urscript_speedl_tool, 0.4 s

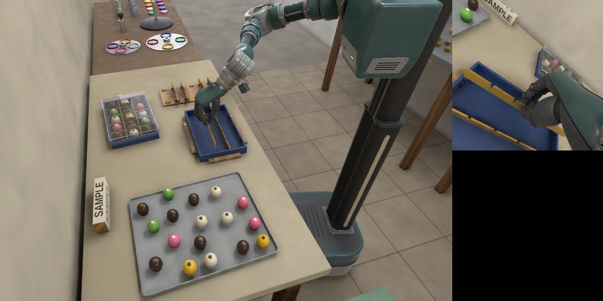R -64 641 842, -9 100 -3, -95 -9 -29, 0, tips 15 40 124, 23 53 125, 6 53 125, -10 42 56, -22 42 51. Base. Camera 1559, 0 68 73, 100 0 0

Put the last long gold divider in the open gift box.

speedl(in_tool([0.000, 0.000, 0.008, 0.00, 0.00, 0.00]), a=5)
rq_move(255)
set_thumb([0.000, 0.000, 0.000])
set_index([0.000, 0.000, 0.000])
set_middle([0.000, 0.000, 0.000])
set_ring([0.000, 0.000, 0.000])
set_little([0.000, 0.000, 0.000])
set_base([0.000, 0.000, 0.000])
